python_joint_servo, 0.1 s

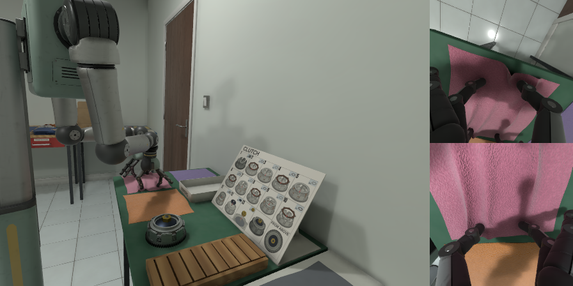R joints 7 -7 -46 80 6 -90 55, 391 79 18, 0 0 -100, 97 -26 0, 61, tips 0 -40 145, 23 102 129, 0 38 147, -23 103 129. L joints -3 -3 16 95 -46 -93 -150, 426 259 21, 0 -1 -100, 100 0 0, 55, tips 0 37 145, 23 -103 129, 0 -36 147, -23 -102 129. Torso joints 905. Base. Camera -93 -880 458, 68 71 -19, 73 -68 7
right.servo_j([0.122, -0.117, -0.796, 1.402, 0.098, -1.569, 0.966])
right.gripper.move(0.061)
right.move_thumb(0.000, -0.040, 0.145)
right.move_index(0.023, 0.102, 0.129)
right.move_middle(0.000, 0.038, 0.147)
right.move_ring(-0.023, 0.103, 0.129)
left.servo_j([-0.045, -0.057, 0.272, 1.665, -0.798, -1.619, -2.617])
left.gripper.move(0.055)
left.move_thumb(0.000, 0.037, 0.145)
left.move_index(0.023, -0.103, 0.129)
left.move_middle(0.000, -0.036, 0.147)
left.move_ring(-0.023, -0.102, 0.129)
torso.move(0.905)
base.move(0.000, 0.000, 0.000)

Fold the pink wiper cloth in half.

right.servo_j([0.123, -0.119, -0.794, 1.388, 0.097, -1.558, 0.965])
right.move_index(0.023, 0.103, 0.129)
right.move_middle(0.000, 0.039, 0.147)
left.servo_j([-0.044, -0.049, 0.265, 1.654, -0.795, -1.609, -2.611])
left.move_index(0.023, -0.102, 0.129)
left.move_ring(-0.023, -0.103, 0.129)
